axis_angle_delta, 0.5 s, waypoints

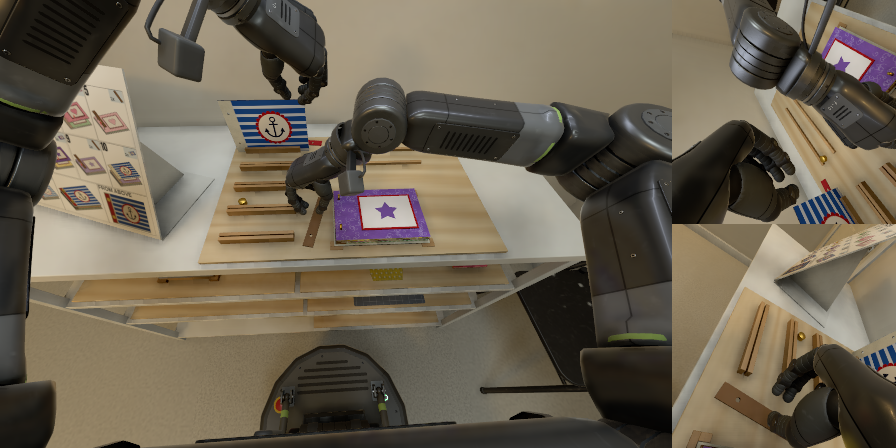R 431 27 915, 0 0 -100, 25 97 0, 17, tips 15 31 124, 23 62 126, 6 63 125, -10 40 66, -22 39 60. L 520 40 1095, 55 15 -82, -4 99 16, 10, tips 15 -35 124, 21 -59 126, 4 -59 125, -12 -60 122, -28 -62 109. Base. Head -3 47. Camera 142 -4 1271, 57 -4 -82, -5 -100 1

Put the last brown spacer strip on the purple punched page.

right position: -0.1 -0.6 -3.1; gripper: 1.7; thumb: 0.0 -0.1 0.0; index: 0.0 0.0 0.0; middle: 0.0 0.1 0.0; little: 0.0 0.0 0.0
left position: 0.0 0.0 0.0; rotation: -0.97 -0.22 -0.11 0.1; gripper: 1.0; thumb: 0.0 0.0 0.0; index: 0.0 0.1 -0.1; middle: 0.0 0.0 0.0; ring: 0.0 0.0 0.0; little: 0.0 0.0 0.0
base: 0.0 0.0 0.0
